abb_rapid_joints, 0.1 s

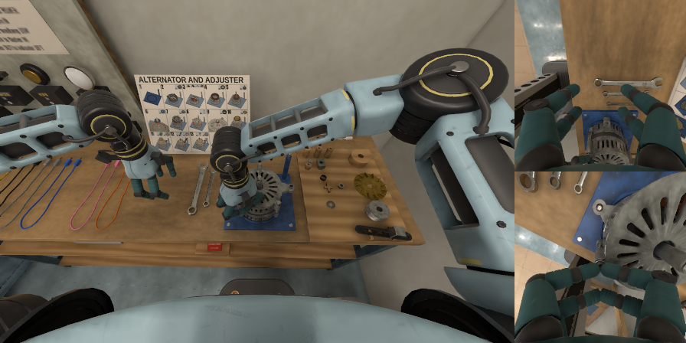R joints 105 5 -110 104 -75 71 -28, 332 43 112, -7 -4 -100, 51 -86 0, 0, tips 19 -8 109, 19 8 108, -19 6 107, -19 -5 107. L joints 108 72 -108 128 -86 86 54, 379 260 164, 0 0 -100, 100 0 1, 55, tips 19 35 132, 19 -36 131, -19 -35 131, -19 35 131. Torso joints 739. Base. Head 0 54. Camera 126 2 577, 58 0 -81, 0 -100 0
T_ROB_R: MoveAbsJ [105.2,5.4,-110.1,104.4,-74.8,70.8,-28.0], vmax, fine, tool0;
T_ROB_R: g_MoveTo 0.4;
T_ROB_R: Set_thumb [18.6,-8.1,108.5];
T_ROB_R: Set_index [18.6,8.5,108.5];
T_ROB_R: Set_middle [-18.6,5.5,107.1];
T_ROB_R: Set_ring [-18.6,-5.5,106.9];
T_ROB_L: MoveAbsJ [108.2,72.5,-107.6,127.9,-86.2,86.3,54.3], vmax, fine, tool0;
T_ROB_L: g_MoveTo 54.8;
T_ROB_L: Set_thumb [18.7,35.5,131.5];
T_ROB_L: Set_index [18.6,-35.6,131.3];
T_ROB_L: Set_middle [-18.6,-35.2,131.1];
T_ROB_L: Set_ring [-18.6,34.6,131.1];
Set_torso [739.4];
Set_base [0.0,0.0,0.0];
Set_head [0.1,54.4];

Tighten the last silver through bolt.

T_ROB_R: MoveAbsJ [106.8,4.4,-111.7,104.2,-72.6,67.0,-2.8], vmax, fine, tool0;
T_ROB_R: g_MoveTo 0.0;
T_ROB_R: Set_thumb [18.5,-1.2,103.5];
T_ROB_R: Set_index [18.6,-2.5,100.5];
T_ROB_R: Set_middle [-18.6,-2.4,101.2];
T_ROB_R: Set_ring [-18.6,2.4,101.0];
T_ROB_L: MoveAbsJ [108.2,72.5,-107.7,127.9,-86.3,86.2,54.3], vmax, fine, tool0;
T_ROB_L: g_MoveTo 54.6;
T_ROB_L: Set_thumb [18.7,36.1,131.4];
T_ROB_L: Set_index [18.6,-35.5,131.4];
T_ROB_L: Set_middle [-18.6,-35.1,131.3];
T_ROB_L: Set_ring [-18.6,34.3,131.2];
Set_base [-0.1,0.1,0.0];
Set_head [0.0,54.4];
